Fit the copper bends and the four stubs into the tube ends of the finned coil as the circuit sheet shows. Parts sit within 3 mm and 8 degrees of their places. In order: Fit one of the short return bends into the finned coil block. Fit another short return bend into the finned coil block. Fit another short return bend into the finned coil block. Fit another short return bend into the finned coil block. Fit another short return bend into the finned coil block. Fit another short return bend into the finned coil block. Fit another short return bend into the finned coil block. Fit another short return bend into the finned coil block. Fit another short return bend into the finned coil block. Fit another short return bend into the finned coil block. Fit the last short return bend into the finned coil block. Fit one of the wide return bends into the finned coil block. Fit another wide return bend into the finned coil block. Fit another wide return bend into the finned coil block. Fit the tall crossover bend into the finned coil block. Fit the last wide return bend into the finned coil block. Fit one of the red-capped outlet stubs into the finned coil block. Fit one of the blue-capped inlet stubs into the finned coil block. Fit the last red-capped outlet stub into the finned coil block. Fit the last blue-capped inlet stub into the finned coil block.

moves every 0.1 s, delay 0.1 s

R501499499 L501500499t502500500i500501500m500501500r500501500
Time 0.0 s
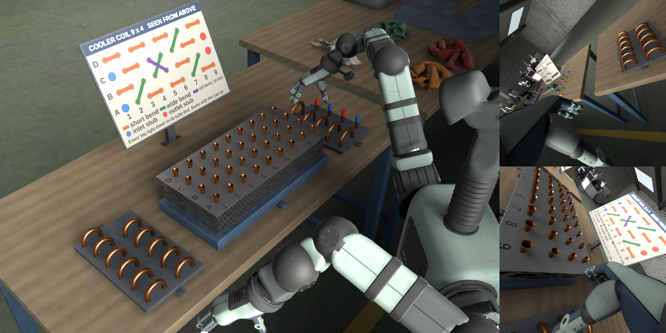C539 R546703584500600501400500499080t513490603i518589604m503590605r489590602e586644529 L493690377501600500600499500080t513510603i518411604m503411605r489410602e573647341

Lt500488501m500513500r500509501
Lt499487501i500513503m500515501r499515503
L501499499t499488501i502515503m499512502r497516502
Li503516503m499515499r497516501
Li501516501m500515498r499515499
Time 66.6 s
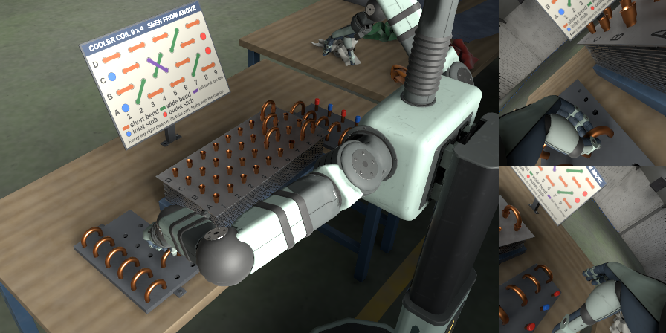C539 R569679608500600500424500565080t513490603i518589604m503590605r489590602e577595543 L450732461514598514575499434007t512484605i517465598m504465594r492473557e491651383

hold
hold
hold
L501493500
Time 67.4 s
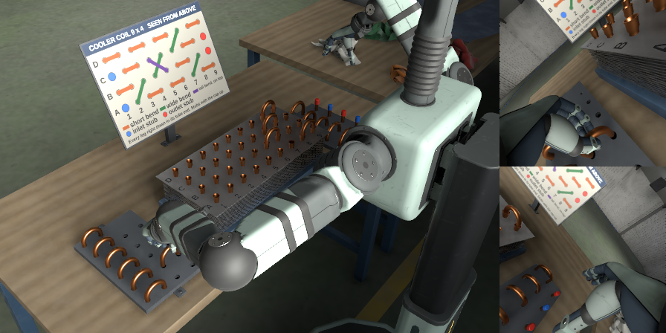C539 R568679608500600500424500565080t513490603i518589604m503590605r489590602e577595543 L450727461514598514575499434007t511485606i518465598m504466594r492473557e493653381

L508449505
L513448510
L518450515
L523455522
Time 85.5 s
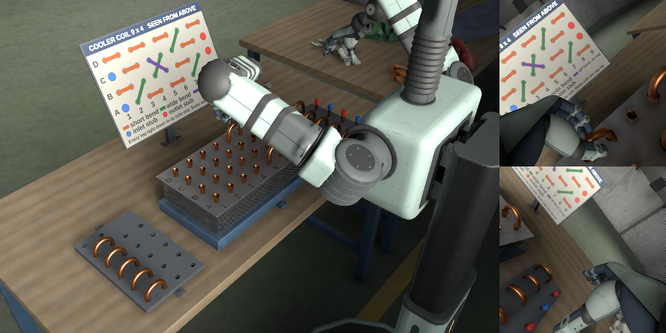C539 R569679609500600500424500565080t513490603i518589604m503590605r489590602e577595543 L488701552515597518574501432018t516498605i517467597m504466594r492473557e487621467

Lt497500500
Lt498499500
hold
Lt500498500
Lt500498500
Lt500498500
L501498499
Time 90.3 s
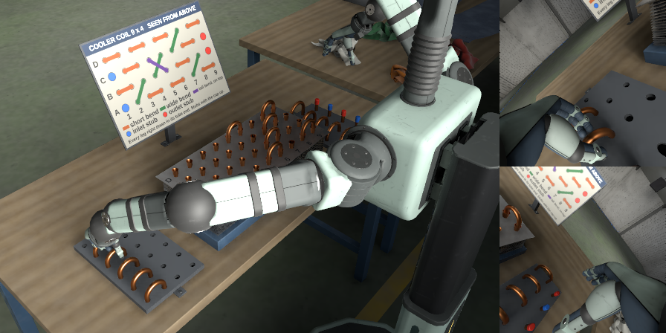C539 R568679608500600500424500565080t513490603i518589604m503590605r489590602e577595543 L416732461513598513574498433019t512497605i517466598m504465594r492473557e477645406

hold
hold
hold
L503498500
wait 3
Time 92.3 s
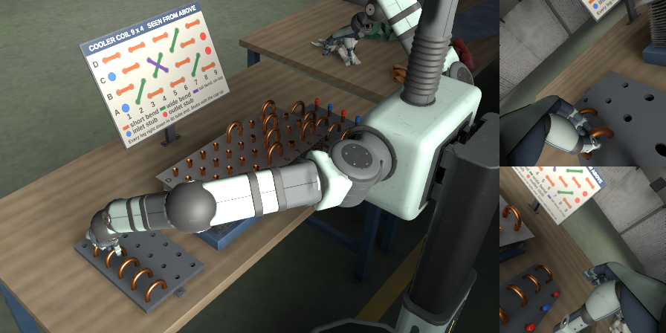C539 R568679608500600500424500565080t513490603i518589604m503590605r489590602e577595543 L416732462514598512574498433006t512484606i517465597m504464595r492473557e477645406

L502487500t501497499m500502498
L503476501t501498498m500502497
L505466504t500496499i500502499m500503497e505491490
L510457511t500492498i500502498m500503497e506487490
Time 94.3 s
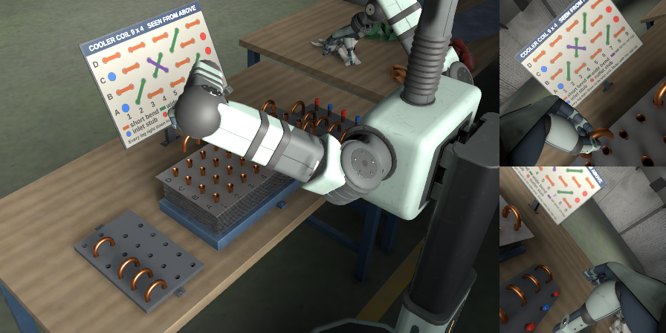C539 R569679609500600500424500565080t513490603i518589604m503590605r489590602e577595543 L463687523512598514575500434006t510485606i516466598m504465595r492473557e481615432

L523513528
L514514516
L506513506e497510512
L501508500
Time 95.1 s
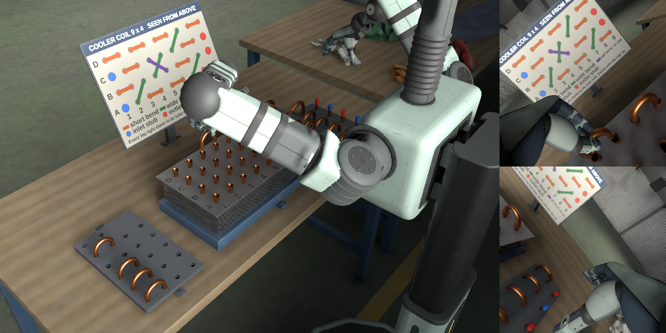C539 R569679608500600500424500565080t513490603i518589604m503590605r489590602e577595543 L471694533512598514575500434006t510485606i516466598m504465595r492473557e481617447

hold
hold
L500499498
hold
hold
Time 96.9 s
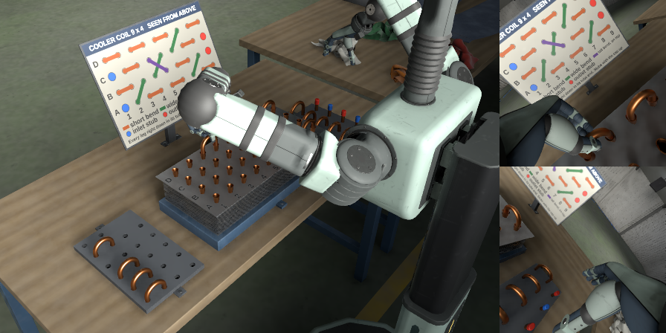C539 R569679609500600500424500565080t513490603i518589604m503590605r489590602e577595543 L471699534521597514574494433006t510485606i516467598m504465595r492473557e480621447

L500503500498500498500
L500500500498500498500
hold
hold
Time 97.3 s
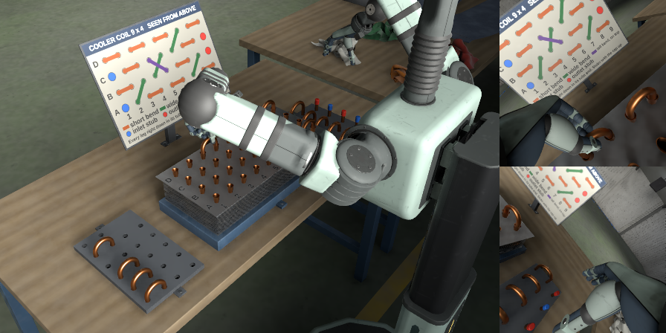C539 R569679609500600500424500565080t513490603i518589604m503590605r489590602e577595543 L471701534523597512574490434006t510485606i516467598m504466594r492473557e480621448

Lt500505499i500497501m500499500
Lt503507499m500499499
Lt506513499
Lt505513499i500499500
Lt500510499i500501499
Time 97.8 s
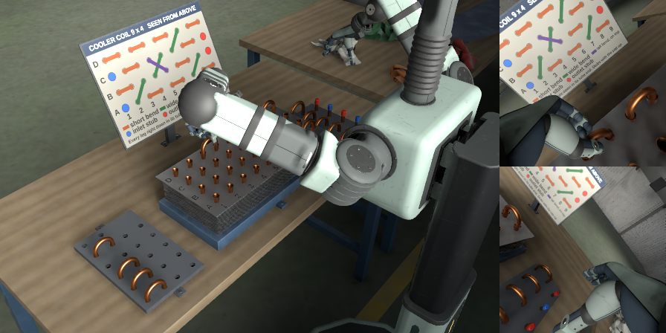C539 R569679609500600500424500565080t513490603i518589604m503590605r489590602e577595543 L471701534523597512574490434015t513492606i516464598m504465594r492473557e480621449

Lt497505499
Lt497501499m500501500
Lt498498500
Lt500497500
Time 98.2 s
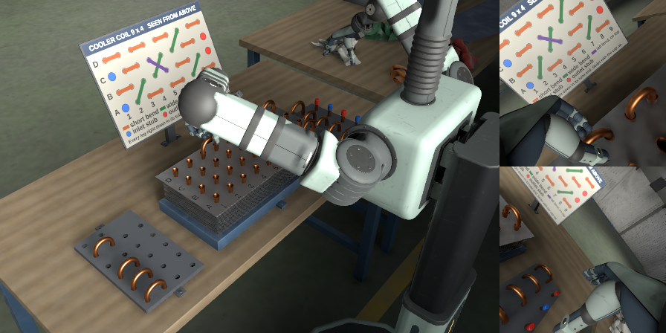C539 R569679609500600500424500565080t513490603i518589604m503590605r489590602e577595543 L471701534523597512574490434023t513501604i516465597m504465593r492473557e480621449

Lt500496500
hold
hold
L501491499
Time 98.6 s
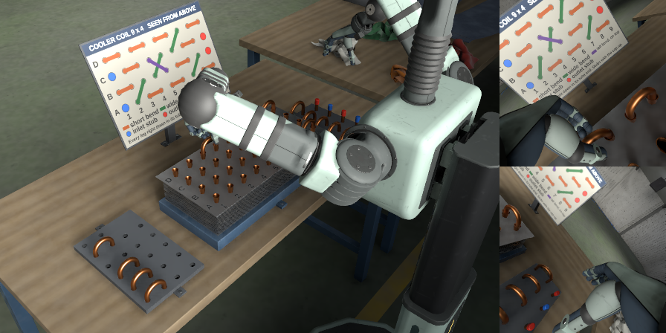C539 R569679609500600500424500565080t513490603i518589604m503590605r489590602e577595543 L471701534523597512574490434019t512497604i516465597m504465594r492473557e480621449

L500483498
L498482493
L494486485
L485492472499500500500
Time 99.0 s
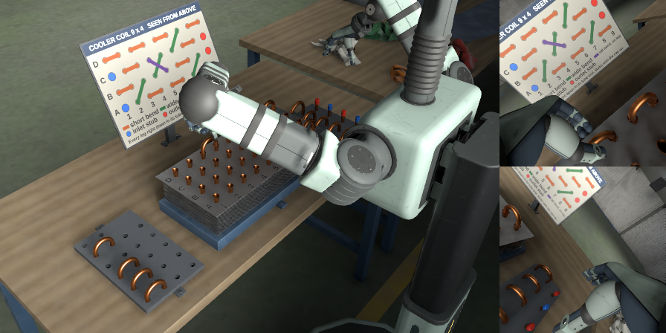C539 R569679609500600500424500565080t513490603i518589604m503590605r489590602e577595543 L471696533523597512574491434018t512497604i516465597m504465594r492473557e480619447

L478498459
L474504452499500499500e493510458
L473507451499501499500e495514457
L473510451498501500500e498513460
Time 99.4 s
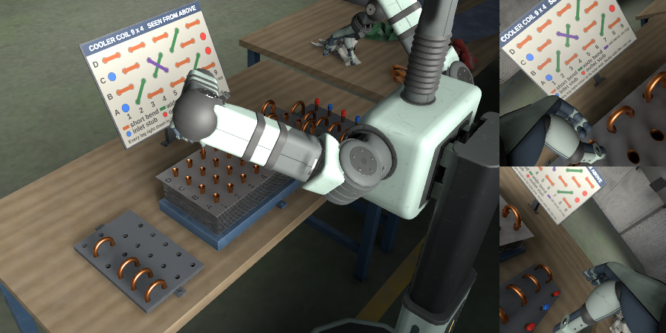C539 R569679609500600500424500565080t513490603i518589604m503590605r489590602e577595543 L462695518523597511574490434018t512497604i516465597m504465594r492473557e479619432

L474511452e500514463
L474512452498500500500e501515465
L474514452e503516468
L474515453498500500500e504516472
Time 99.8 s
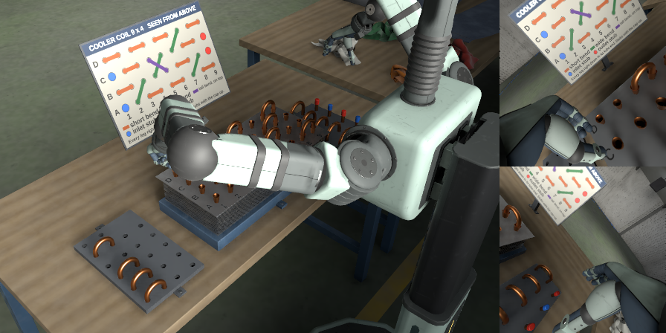C539 R569679608500600500424500565080t513490603i518589604m503590605r489590602e577595543 L450699497523597508574488433018t512497604i516465597m504465594r492473557e479626414

L474517453
L474518454498500500500
L475520455
L476523456498500500500
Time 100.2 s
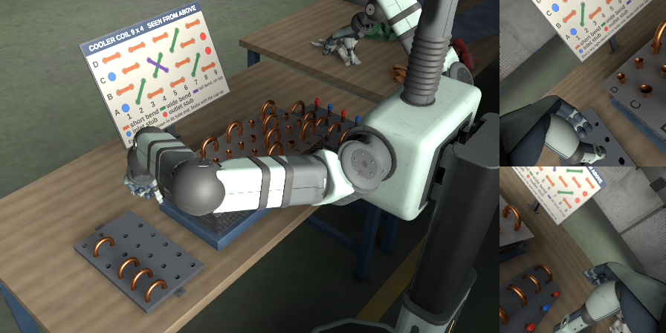C539 R568679608500600500424500565080t513490603i518589604m503590605r489590602e577595543 L439707477524597506574486434018t512497604i516465597m504465594r492473557e481633402

L477526458
L479528462
L482530467499499501500
L489526478
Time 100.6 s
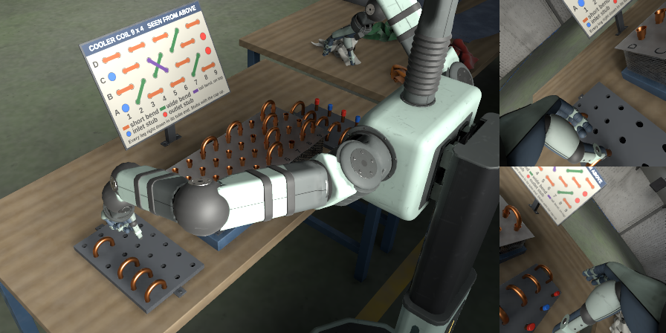C539 R568679608500600500424500565080t513490603i518589604m503590605r489590602e577595543 L429718459524597505573485434018t512497604i516465597m504465594r492473557e482638398

L496520490
L500510498
hold
hold
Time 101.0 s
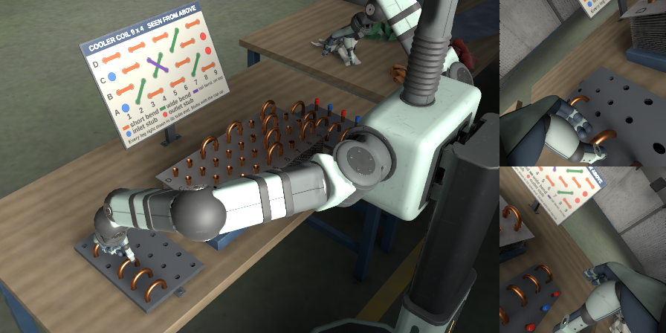C539 R568679608500600500424500565080t513490603i518589604m503590605r489590602e577595543 L425727453523597504574485434018t512497604i516465597m504465594r492473557e481641398

L502499499
L501500499
L501503500500501500500
L502506501499502500500
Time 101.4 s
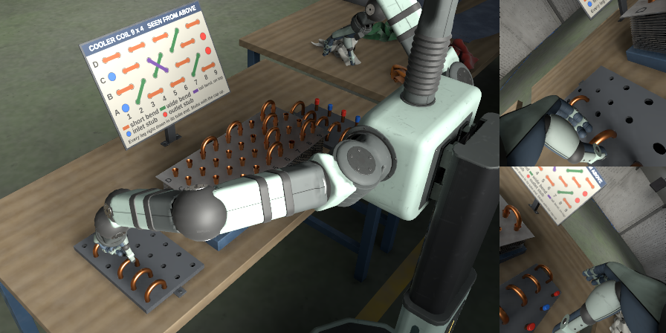C539 R569679608500600500424500565080t513490603i518589604m503590605r489590602e577595543 L425727453523597504574485435018t512497604i516465597m504465594r492473557e481642398

L503509500
L502510500
L503508499
L503504499
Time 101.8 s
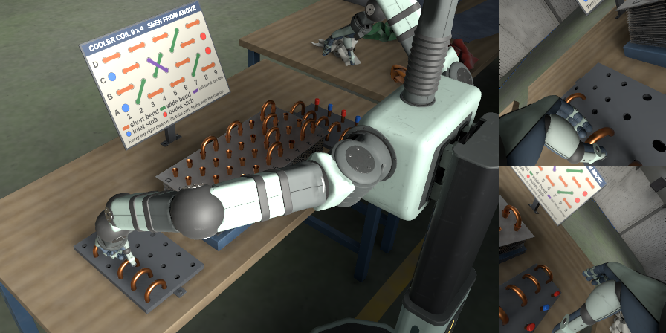C539 R568679608500600500424500565080t513490603i518589604m503590605r489590602e577595543 L425731453524597503573484433018t512497604i516465597m504465594r492473557e480643400

L503502498
hold
hold
hold
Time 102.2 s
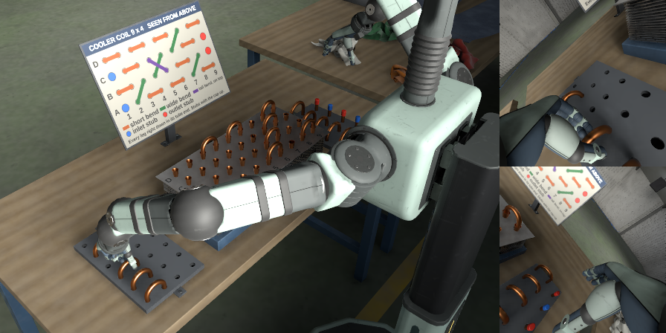C539 R568679608500600500424500565080t513490603i518589604m503590605r489590602e577595543 L426733452523597503573484433018t512497604i516465597m504465594r492473557e480643400

hold
hold
L502498501
hold
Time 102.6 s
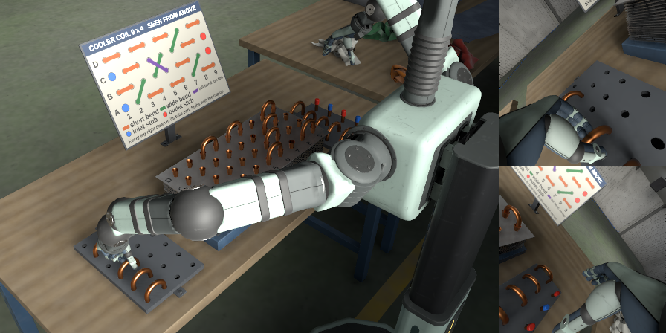C539 R568679608500600500424500565080t513490603i518589604m503590605r489590602e577595543 L426733453523597503573484433018t512497604i516465597m504465594r492473557e480643400

L502498501
hold
hold
Lt500488500
hold
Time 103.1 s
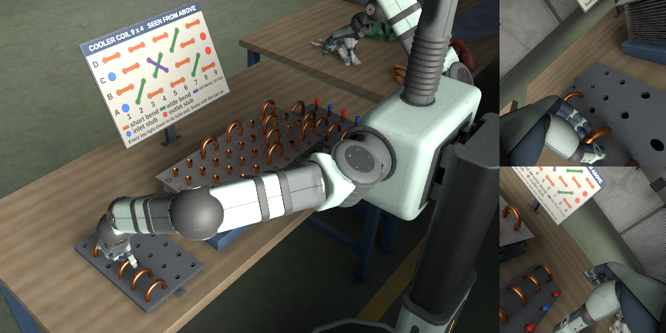C539 R568679608500600500424500565080t513490603i518589604m503590605r489590602e577595543 L426733453523597503573485433018t512497604i516465597m504465594r492473557e480643400

Lt500489500
Lt500491500
hold
Lt499494501m500500501
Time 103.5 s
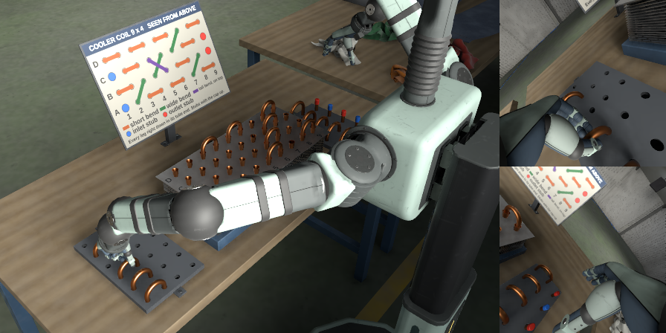C539 R568679608500600500424500565080t513490603i518589604m503590605r489590602e577595543 L426733453523597503573485433008t512486605i516465598m504465594r492473557e480643400

Lt498494500i500501499
Lt498494500i500502499m500501500
Lt499492500i501503498m500502499
Lt500491499i501504498m500503498
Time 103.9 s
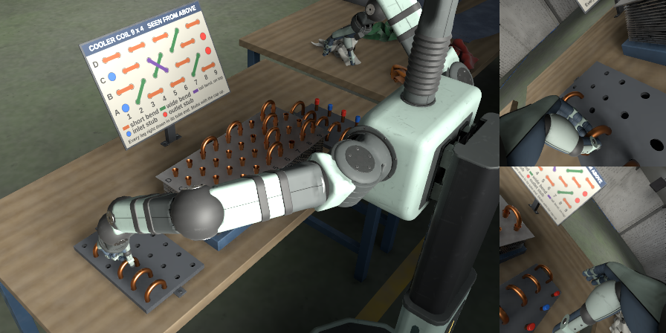C539 R569679608500600500424500565080t513490603i518589604m503590605r489590602e577595543 L426732453523597503573484433007t511484606i516464598m504465595r492473557e480643400

hold
hold
L501494500
L502487500t502494499i501500500m500501499
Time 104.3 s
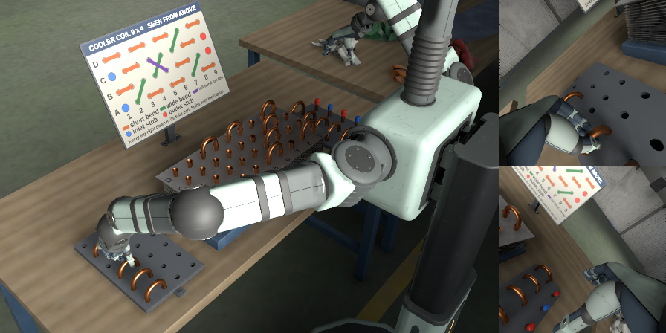C539 R568679608500600500424500565080t513490603i518589604m503590605r489590602e577595543 L426732453524597503573484433006t511484606i516465597m504465595r492473557e480643400

L503475501t503493498m500501498
L506466503t503492498
L514457508t502490498i500501499e508493487
L521453514t501488498i499503498m500503498e509493486
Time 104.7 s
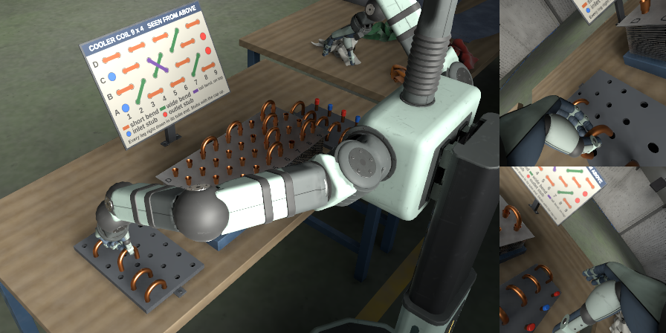C539 R568679608500600500424500565080t513490603i518589604m503590605r489590602e577595543 L427721454523597503573485433006t513483605i517464598m504464594r492473557e482640397

L528454519500500500500t499489498i499505497m500504497e507491491
L532457523
L535462525
L538466527500500500500t499496500i500502500m500501500
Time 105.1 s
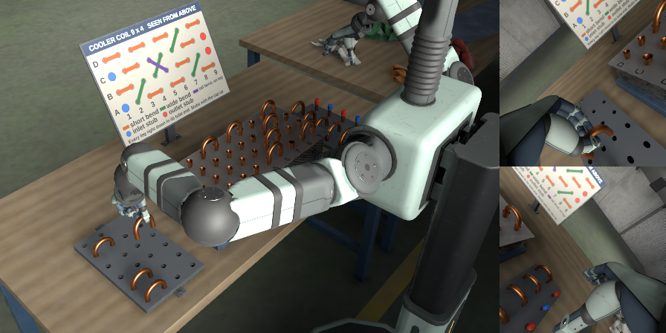C539 R569679608500600500424500565080t513490603i518589604m503590605r489590602e577595544 L439703463523597504573485433006t513483605i518464598m504464594r492473557e486637392

L540470528t500494500i499502499m500502499
L542473529t499494500i499503498m500503499
L543478531i499504497m500504498
L544482532500500500500t499493500
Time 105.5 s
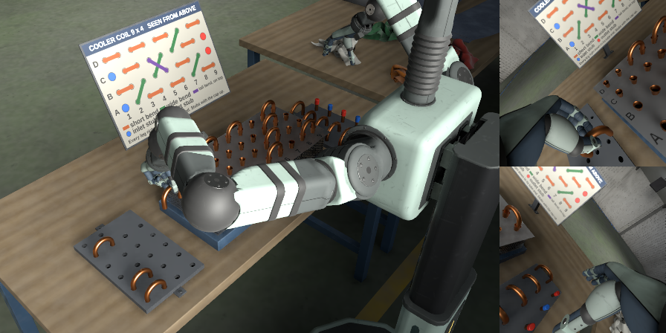C539 R568679608500600500424500565080t513490603i518589604m503590605r489590602e577595543 L455691475523597503573485434007t512484606i517465598m504465595r492473557e486631393

L545486533501499500500t500491499i500504497m500504497
L546490533
L547495533e496475536
L547499534
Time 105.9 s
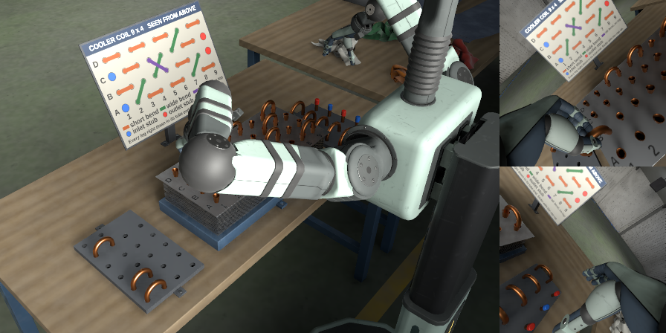C539 R569679608500600500424500565080t513490603i518589604m503590605r489590602e577595543 L474686489522597504574486434006t512485606i517466596m504465594r492473557e485620403

L546503534
L544507532
L538511528501500500500
L531513522
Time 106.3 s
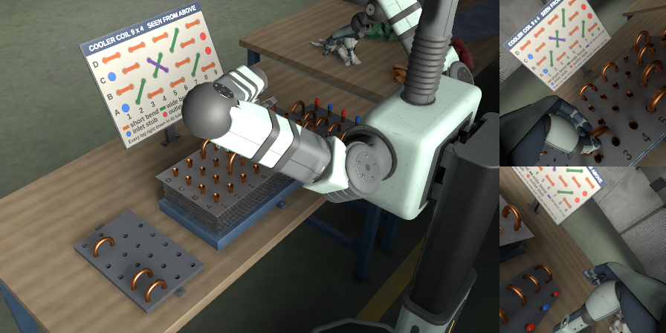C539 R569679609500600500424500565080t513490603i518589604m503590605r489590602e577595543 L493688503523597504574485434006t512485606i517466596m504465594r492473557e485609423

L519514513
L508513505
L502508500
hold
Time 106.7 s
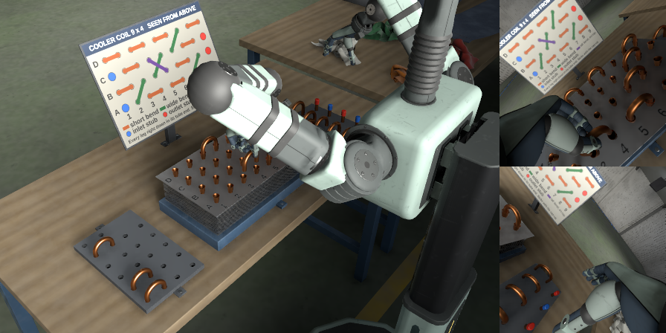C539 R569679609500600500424500565080t513490603i518589604m503590605r489590602e577595543 L500694509523597504574486434006t512485606i517466596m504465594r492473557e486607437

hold
hold
hold
hold
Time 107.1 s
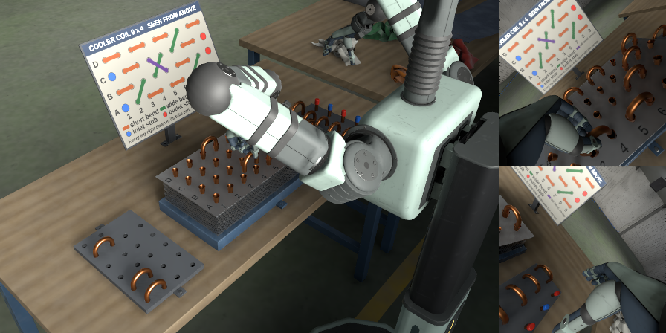C539 R569679608500600500424500565080t513490603i518589604m503590605r489590602e577595543 L500694508523597504574486434006t512485606i517466596m504465594r492473557e486607437

L500500498
L499500498
hold
hold
hold
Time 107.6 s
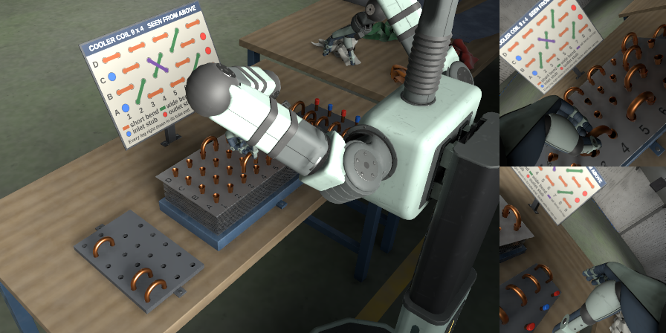C539 R569679609500600500424500565080t513490603i518589604m503590605r489590602e577595543 L499694508523597504574486434006t512485606i517466596m504465594r492473557e485608437

L501504500499503498500
L501508500499506496500
L500508499499505497500
L500506499
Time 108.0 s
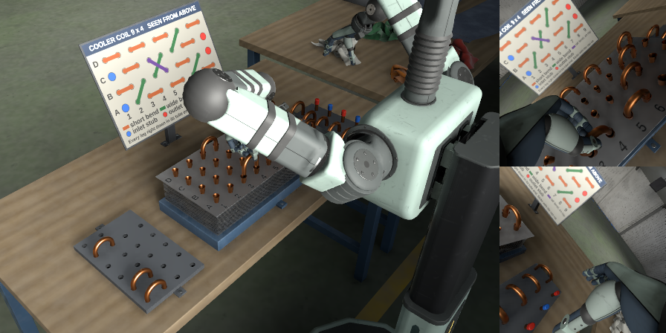C539 R569679609500600500424500565080t513490603i518589604m503590605r489590602e577595543 L499697508526596502570483430006t512485606i517466596m504465594r492473557e484610436

L501506499e496507503
L502506499
L501506499
L501507499
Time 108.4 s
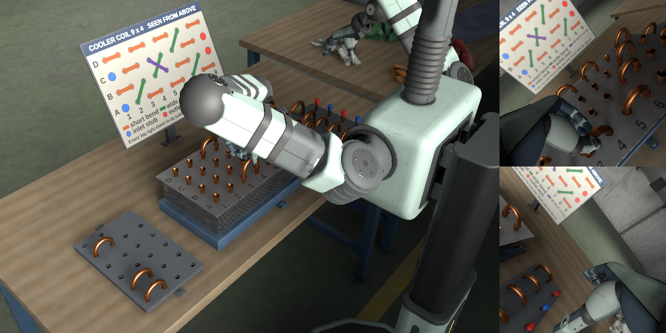C539 R569679609500600500424500565080t513490603i518589604m503590605r489590602e577595543 L499699508526596502569482430006t512485606i517466596m504466594r492473557e482612436

L500505500499500499500
L499502500498500497500
L500500500498500498500
hold
